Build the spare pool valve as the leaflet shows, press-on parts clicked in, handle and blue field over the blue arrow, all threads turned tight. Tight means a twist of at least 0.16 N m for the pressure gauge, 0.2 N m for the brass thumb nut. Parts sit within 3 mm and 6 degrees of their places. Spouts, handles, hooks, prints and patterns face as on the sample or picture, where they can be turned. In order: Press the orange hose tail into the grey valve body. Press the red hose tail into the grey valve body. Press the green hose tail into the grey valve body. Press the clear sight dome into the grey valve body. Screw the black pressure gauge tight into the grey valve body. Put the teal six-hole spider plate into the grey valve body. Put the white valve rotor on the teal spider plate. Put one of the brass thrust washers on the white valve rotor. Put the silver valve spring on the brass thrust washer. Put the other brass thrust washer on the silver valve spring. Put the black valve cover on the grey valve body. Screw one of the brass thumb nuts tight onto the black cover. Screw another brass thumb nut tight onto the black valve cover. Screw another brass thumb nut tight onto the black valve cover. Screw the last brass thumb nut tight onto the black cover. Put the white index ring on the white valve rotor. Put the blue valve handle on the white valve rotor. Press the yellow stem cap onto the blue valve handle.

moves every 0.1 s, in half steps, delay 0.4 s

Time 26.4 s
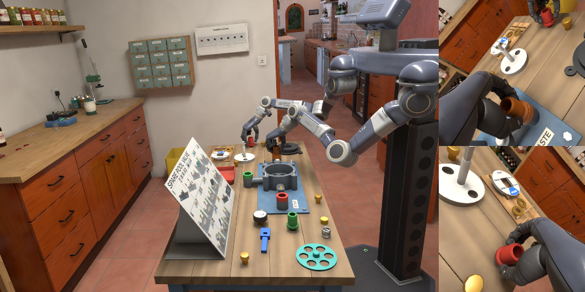C520 R531658689501600500403500477031t515524625i524570625m506570625r490540566l478539560e626617669 L555645613500600503585501448026t515474624i524433625m506434625r490457556l478458551e604621529

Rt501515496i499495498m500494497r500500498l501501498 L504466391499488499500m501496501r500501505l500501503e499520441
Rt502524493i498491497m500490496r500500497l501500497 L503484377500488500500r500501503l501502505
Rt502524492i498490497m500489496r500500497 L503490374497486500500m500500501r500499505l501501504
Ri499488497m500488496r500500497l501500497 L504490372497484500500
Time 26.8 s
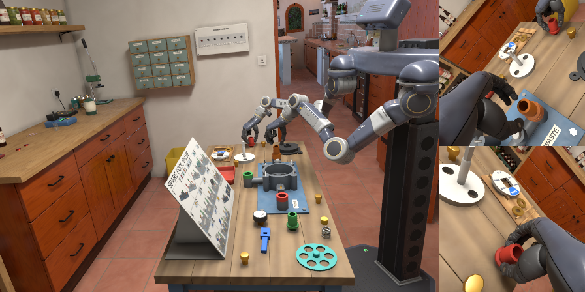C520 R531657689500600500403500477027t515525625i524566626m506568626r490540566l478539560e626617669 L556630607500600503586502449036t515480624i523428626m506428625r490458557l478458552e601619526

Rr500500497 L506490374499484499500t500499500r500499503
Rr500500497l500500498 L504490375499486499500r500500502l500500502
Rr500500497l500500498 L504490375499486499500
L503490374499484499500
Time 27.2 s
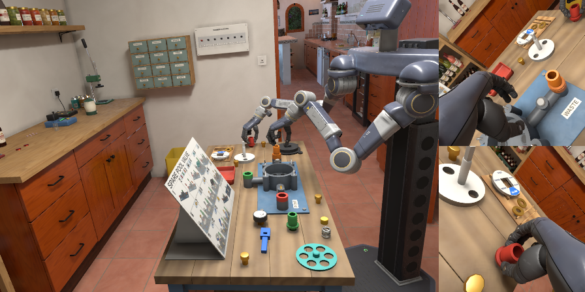C520 R531658689501600500403500477024t515528624i523567625m506567625r490540563l479539557e626617669 L556626580500600503591501458040t515481624i524426626m506426626r490459562l479461557e606626511

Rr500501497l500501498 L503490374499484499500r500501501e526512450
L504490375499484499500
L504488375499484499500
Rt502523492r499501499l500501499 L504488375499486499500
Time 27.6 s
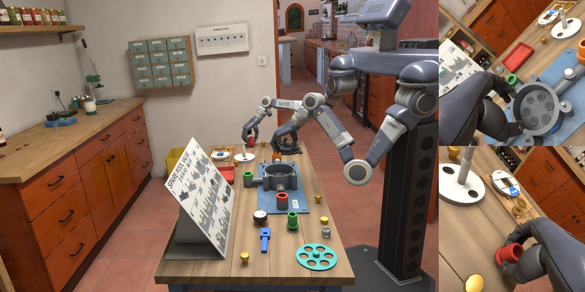C520 R531658689501600500403500477024t515528624i525566626m507567625r490540560l479539554e626617669 L557624553500600503595501469040t515481624i524426626m506426626r490459565l479461560e613631500

L504490375497486500500
L503488377497484500500
Ri497488496r500501499l500501499 L504488375499484499500
L504488375500484500500
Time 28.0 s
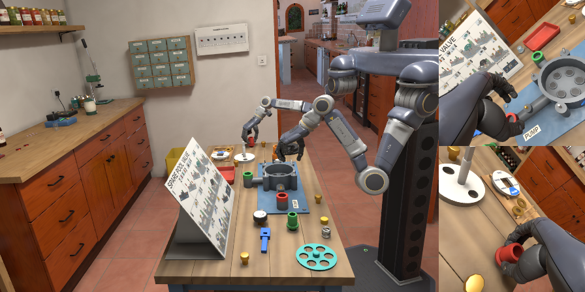C520 R531658689500600500403500477024t515528624i525566626m507567625r490541557l479540552e626617669 L557621525500600502598500481039t515481624i524426626m506426626r490460566l479461560e619633490

L504488375499484501500
L504490375497486500500
L504492378499486499500
L503502382500488500500
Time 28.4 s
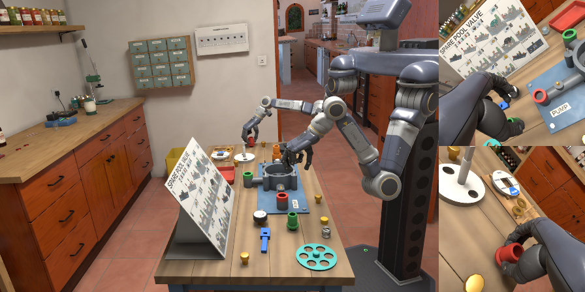C520 R531658689500600500403500477024t515528624i524566625m507567625r490542556l478542551e626617669 L558619498500600501600500492039t515481624i524426626m506426626r490460566l479461560e622633483

L504516394499492501500e521494470
L503530428499494501500
L502538464
L502526489
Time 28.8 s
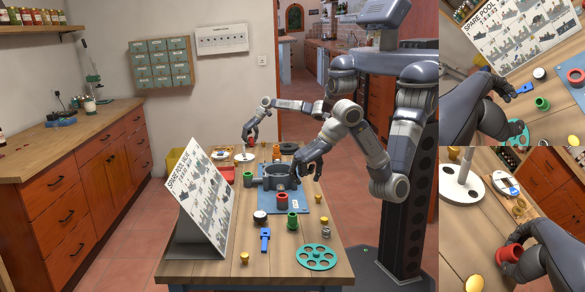C520 R531658689500600500403500477024t515528624i523566625m506567625r490542556l478542551e626617669 L558617471500600501600500503039t515481624i524426626m506426626r490460566l479461560e624630475

hold
hold
L503500500
R501492499
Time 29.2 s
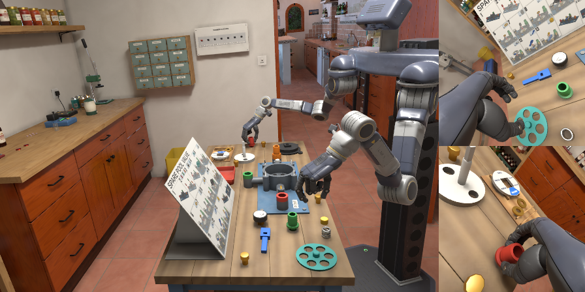C520 R531657689500600500403500477024t515528624i523566625m506567625r490542556l478542551e626617669 L558624457500600501600500506039t515481624i524426626m506426626r490460566l479461560e629632474

R501472499
R503446500e501476517
R503414500500498500500t503523493r500501500e497462527
R503390497500496500500e492452530
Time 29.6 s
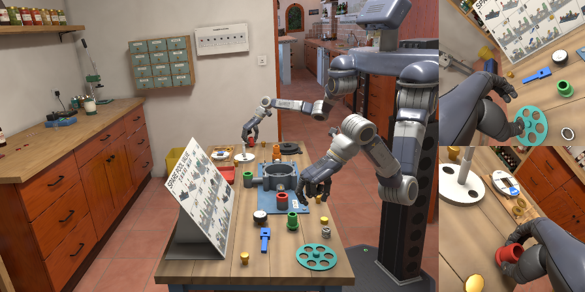C520 R531657689501600500403500477024t515528624i523566625m506567625r490542556l478542551e626617669 L558624457500600501600500506039t515481624i524426626m506426626r490460566l479461560e629632475

R503382481500492500500e489450528
R505388461500490500500e488456522
R508420424500488500500e495478512
R510454393500486500500e499500501
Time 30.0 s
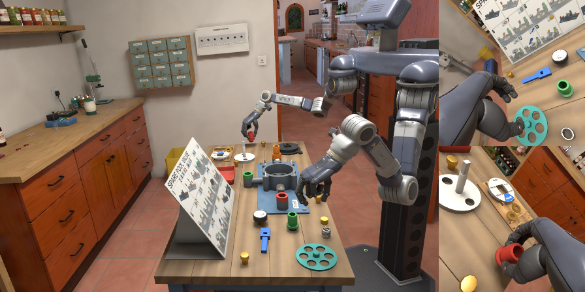C520 R531643689500600500403500476024t516528624i523566625m506567625r490542556l478542551e625609674 L559624457500600500600500506039t515481624i524426626m506426626r490460566l479461560e629632475

R512480379500486500500e498514493
R511494373499486499500e494520489
R511500373497488500500e487518488
R511500373497488500500e481516488
